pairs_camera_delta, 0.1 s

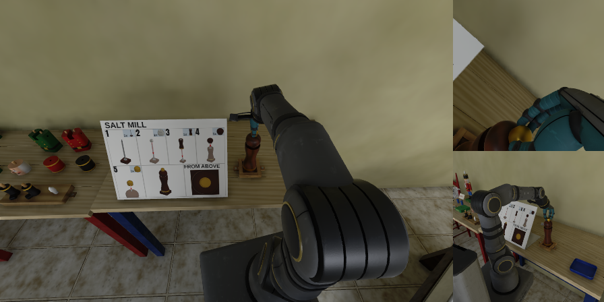R 97 -68 638, 1 69 73, 14 -72 68, 18, tips 14 24 104, 20 54 106, 5 55 105. Base. Camera 1446, 0 -67 -74

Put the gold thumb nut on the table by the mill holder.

position x=+1 y=-2 z=+0 rotation rx=+0.5 ry=-22.9 rz=-24.5 grip=-15 thumb thumb_x=+0 thumb_y=+13 thumb_z=-4 index index_x=-1 index_y=-7 index_z=-2 middle middle_x=+0 middle_y=-6 middle_z=-2
